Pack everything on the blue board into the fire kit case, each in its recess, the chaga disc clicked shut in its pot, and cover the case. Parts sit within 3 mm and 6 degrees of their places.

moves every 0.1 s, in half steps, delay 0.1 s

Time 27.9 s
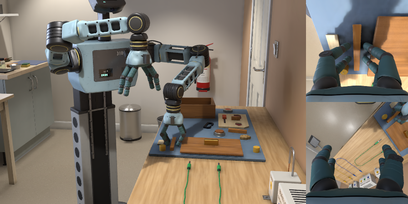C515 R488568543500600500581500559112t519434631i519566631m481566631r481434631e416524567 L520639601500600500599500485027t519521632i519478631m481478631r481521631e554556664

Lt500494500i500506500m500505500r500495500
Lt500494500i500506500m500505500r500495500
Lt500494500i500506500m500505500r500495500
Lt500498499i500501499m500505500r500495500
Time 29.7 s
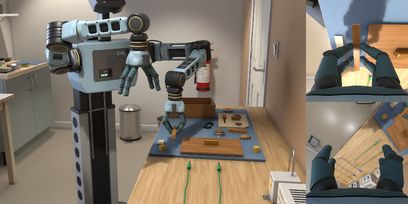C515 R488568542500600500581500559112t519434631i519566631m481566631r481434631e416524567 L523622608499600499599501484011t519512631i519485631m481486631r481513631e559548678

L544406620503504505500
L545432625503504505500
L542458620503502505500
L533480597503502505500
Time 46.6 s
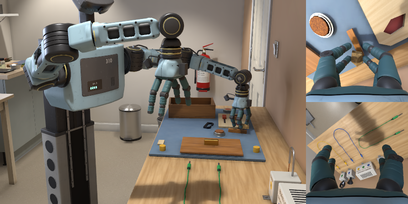C515 R512567487500600500563500578112t519434631i519566631m481566631r481434631e435524491 L602632644500600499581501558024t519520631i519480631m481478632r481522632e533559675

L520498625502616499500m500508497
L518498608502602499500
L513498586502582499500r500492497
L508500558500556498500m500508497r500491497
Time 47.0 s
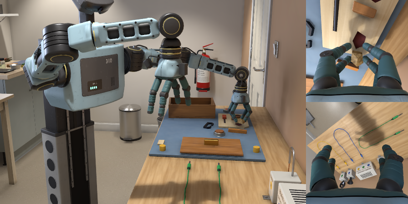C515 R512567487500600500563500578112t519434631i519566631m481566631r481434631e435524491 L606632664500600500600500498024t519520631i519480631m481479631r481522632e532559676

L504502532500532498500
L501508513m500509498
L497514503
L496514499r500490498
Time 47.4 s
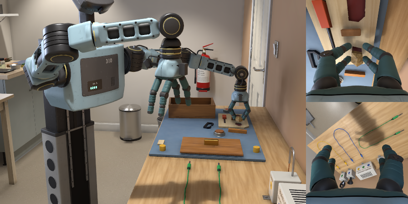C515 R511568487500600500563500578112t519434631i519566631m481566631r481434631e435524491 L607633670500600500598500478024t519520631i519480631m481478631r481522631e532560675

L496508499m500510497r500490497
hold
hold
Lm500511497r500490497
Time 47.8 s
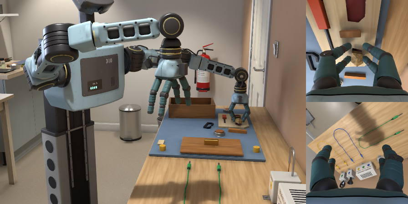C515 R512568487500600500563500578112t519434631i519566631m481566631r481434631e435524491 L607635670500600500598500478024t519520631i519480631m481479631r481521631e532560675

hold
Lr500489497
hold
Lm500512497
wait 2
L498504500
L498510500498502501500m500512496r500488496
L498512500
L496510499m500513496
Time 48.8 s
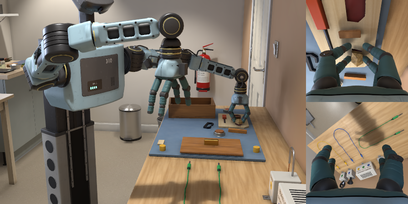C515 R512568487500600500563500578112t519434631i519566631m481566631r481434631e435524491 L607636670500600500597500478024t519520631i519480631m481479631r481521631e533561674

L496506499500500500500
Lt500506500i500494500m500507497r500493497
L496500499t500509500i500491500m500503497r500497497
Lt500510499m500502497r500498497
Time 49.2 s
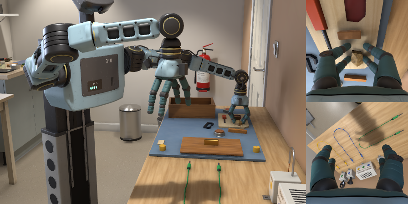C515 R511567487500600500563500578112t519434631i519566631m481566631r481434631e435524491 L607637670500600500597500478032t519524631i519476631m481478631r481522631e533561674

Lt500508500m500501498r500499498
Lt499505500m500500499r500500499
Lt500501500m500499500r500501500
Lt500499500m500498500r500502500
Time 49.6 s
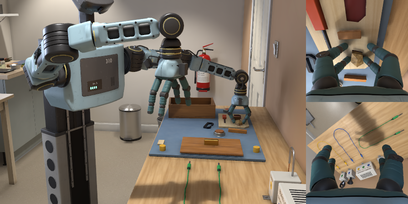C515 R511568487500600500563500578112t519434631i519566631m481566631r481434631e435524491 L607637670500600500597500478042t518531631i519472631m481477629r481523629e533561674

Lm500497500
Lm500495501r500504501
Lt500498500r500504501
Lm500497501
